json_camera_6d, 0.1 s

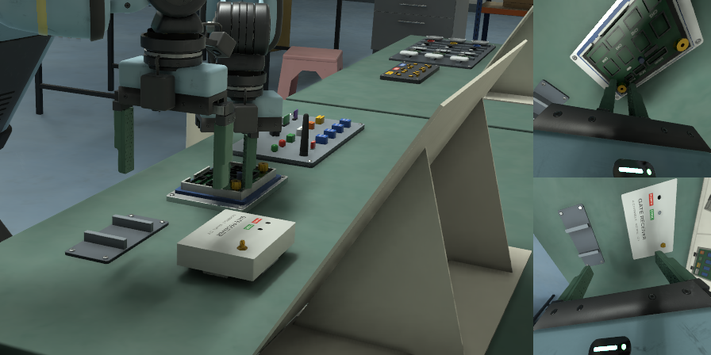R -106 -10 1003, -4 95 30, 92 15 -35, 109. L -43 2 1234, -5 95 29, 97 -3 25, 21. Base. Camera 412, 5 -95 -30
{"right": {"position": [-0.106, -0.010, 1.003], "rotation": [0.381, -0.262, 0.887, 0.924, 0.147, -0.354], "gripper": 0.109}, "left": {"position": [-0.043, 0.002, 1.234], "rotation": [-0.249, -0.297, 0.922, 0.967, -0.028, 0.252], "gripper": 0.021}, "base": [0.000, 0.000, 0.000]}

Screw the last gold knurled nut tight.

{"right": {"position": [-0.106, -0.009, 1.003], "rotation": [0.381, -0.262, 0.887, 0.924, 0.147, -0.354], "gripper": 0.109}, "left": {"position": [-0.043, 0.002, 1.233], "rotation": [-0.283, -0.296, 0.912, 0.958, -0.039, 0.284], "gripper": 0.029}, "base": [0.000, 0.000, 0.000]}
